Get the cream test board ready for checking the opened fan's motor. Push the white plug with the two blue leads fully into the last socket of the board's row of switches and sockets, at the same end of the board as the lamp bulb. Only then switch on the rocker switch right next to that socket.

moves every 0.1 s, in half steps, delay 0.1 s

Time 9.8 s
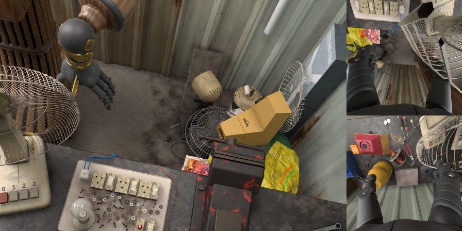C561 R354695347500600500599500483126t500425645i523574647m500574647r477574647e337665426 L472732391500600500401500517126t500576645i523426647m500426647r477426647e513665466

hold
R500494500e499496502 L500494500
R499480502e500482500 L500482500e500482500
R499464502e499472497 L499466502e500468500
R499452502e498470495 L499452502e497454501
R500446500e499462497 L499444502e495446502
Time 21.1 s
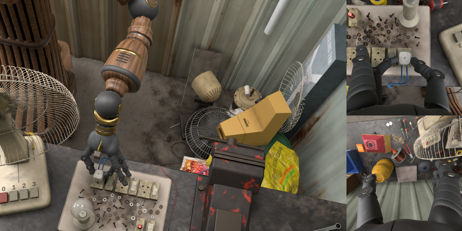C561 R354675347500600500599500483126t500425645i523574647m500574647r477574647e337645426 L483793359491584446403504522023t500522645i523414642m500481646r477414642e509733473

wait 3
L500502500501496498500
L498504499502494496500
L498504499502496496500
L498504499
L500506500
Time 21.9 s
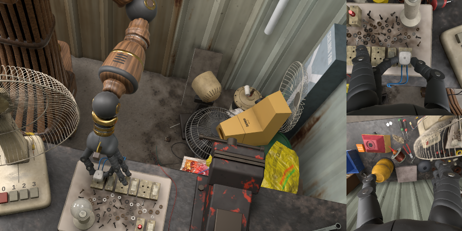C561 R354675347500600500599500483126t500425645i523574647m500574647r477574647e337645426 L483794359495584447402506519023t500522645i523414642m500481646r477414642e507736473

L502506501
L501506503
L500508500
L500506500i500497498m500514495r500497498
hold
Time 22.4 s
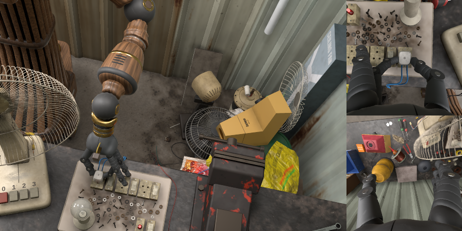C561 R354675347500600500599500483126t500425645i523574647m500574647r477574647e337645426 L483796359495584447402506519023t500522645i523414642m500481646r477414642e506737473

hold
hold
hold
Lt500494498i500498499m500511496r500498499
Lt500498499i500499500m500504499r500499500
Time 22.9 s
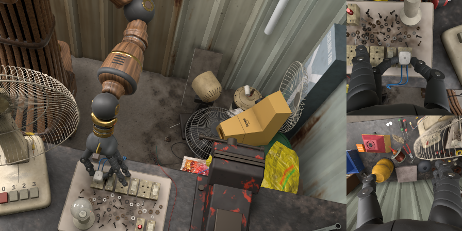C561 R354675347500600500599500483126t500425645i523574647m500574647r477574647e337645426 L483796359495584447402506519023t500522645i523414642m500481646r477414642e506737473

Lt500501500m500499500
L500504500t500502500i500501500m500498500r500501500
Lt500503500m500497500
Lt500504500m500496500
Lt500511500i500490494m500488500r500490494
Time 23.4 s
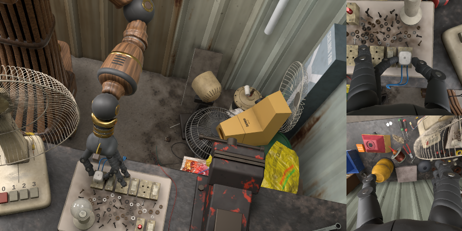C561 R354675347500600500599500483126t500425645i523574647m500574647r477574647e337645426 L483796359495584447402506519029t500525645i523418644m500478646r477418644e506738473

Lt500509500i500484489r500484489
Li500486490r500486490
Li500492494m500497500r500492494
L500496500i500489491r500489491
L499484502
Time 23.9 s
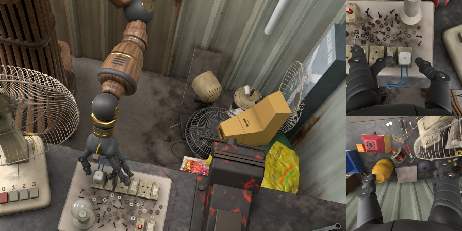C561 R354675347500600500599500483126t500425645i523574647m500574647r477574647e337645426 L483796359495584447402506519049t500534645i523407637m500467646r477407637e506738473

L495470502i500492493r500492493
L482470504
L468478506i500498498r500498498
L463492506i500496497r500496497
L468504506
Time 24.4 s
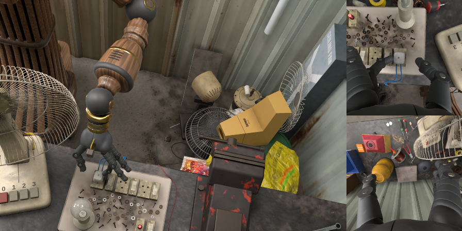C561 R354675347500600500599500483126t500425645i523574647m500574647r477574647e337645426 L478791360495584447402506519049t500535645i523400632m500467646r477400632e507736472

L482510504i500498498r500498498
L495516502
L500520500
L502522501
L502526501m500500501
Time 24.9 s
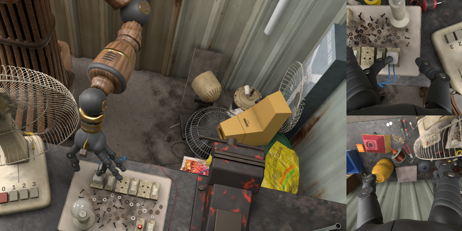C561 R354674348500600500599500483126t500425645i523574647m500574647r477574647e337645426 L474793360495584446402507519050t500535645i523397629m500467646r477397629e503741473

L502532501
L502534501m500500502
L504534502
L504536500m500501503
L504532500
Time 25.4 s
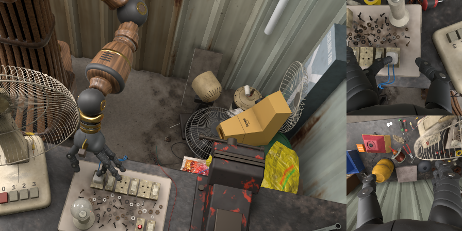C561 R353674348500600500599500483126t500425645i523574647m500574647r477574647e337645426 L474795360497583444402509520051t500535645i523397629m500466645r477397629e501744474

L504522500m500502504
L506512501
L509498500
L512488499m500501503
L525488499
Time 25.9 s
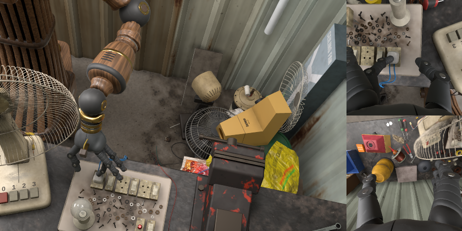C561 R354675347500600500599500483126t500425645i523574647m500574647r477574647e337645426 L475794360496584446402508519049t500535645i523397629m500468648r477397629e503742474

L536492500m500500499
L538502501m500500498
L533510501
L520510501m500499499
hold
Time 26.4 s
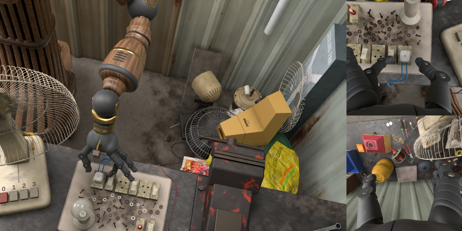C561 R354675347500600500599500483126t500425645i523574647m500574647r477574647e337645426 L484794360495584447402506519049t500535645i523397629m500468647r477397629e509734473

hold
R498498504 L499498502
hold
L502508501
L504518497
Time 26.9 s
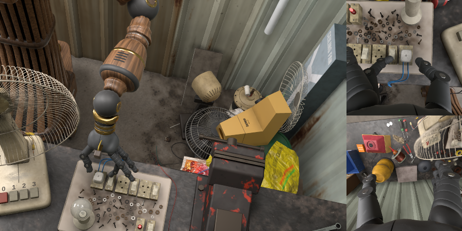C561 R354674348500600500599500483126t500425645i523574647m500574647r477574647e336645426 L484794360495584447402506519050t500535645i523397629m500467647r477397629e509734473

L502522496
L501518498
L499518502
L499518502
L499518502
